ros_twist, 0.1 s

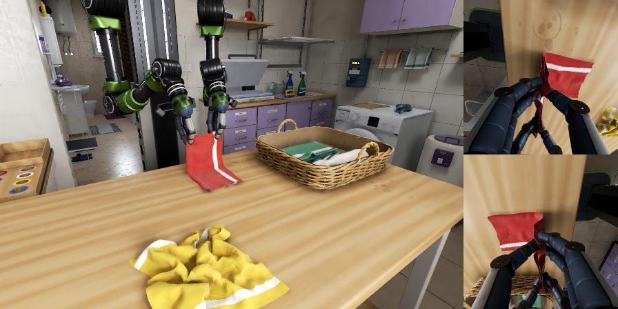R 444 -68 1013, 0 14 -99, -100 -3 0, 0, tips 0 -8 146, 12 4 148, -12 4 148. L 443 38 1014, 1 -13 -99, 100 3 1, 0, tips 0 7 146, 12 -6 147, -12 -4 148. Base. Camera 1190 -361 1263, -79 49 -36, 53 85 0

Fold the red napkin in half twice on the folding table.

right_twist: {linear: {x: 0.076, y: 0.006, z: -0.023}, angular: {x: -0.02, y: 0.37, z: 0.04}}
right_gripper: {position: 0.000}
right_thumb: {thumb_x: 0.000, thumb_y: 0.000, thumb_z: 0.000}
right_index: {index_x: 0.000, index_y: 0.000, index_z: 0.000}
right_middle: {middle_x: 0.000, middle_y: 0.000, middle_z: 0.000}
left_twist: {linear: {x: 0.069, y: 0.006, z: -0.027}, angular: {x: -0.02, y: 0.36, z: 0.01}}
left_gripper: {position: 0.000}
left_thumb: {thumb_x: 0.000, thumb_y: 0.000, thumb_z: 0.000}
left_index: {index_x: 0.000, index_y: 0.000, index_z: 0.000}
left_middle: {middle_x: 0.000, middle_y: 0.000, middle_z: 0.000}
cmd_vel: {linear: {x: 0.000, y: 0.000}, angular: {z: 0.00}}
